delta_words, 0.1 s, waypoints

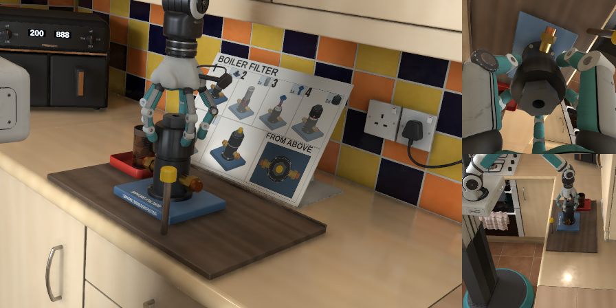R -78 312 1089, 0 100 -1, -98 0 -18, 89, tips 0 -53 146, 50 -16 146, 31 42 147, -31 42 146, -50 -16 146. Base. Camera 477, 3 30 95, 99 -11 0

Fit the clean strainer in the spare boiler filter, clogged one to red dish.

R up 1 ccw 38t500500500i500500500m500500500r500501500l500500500 B500500500
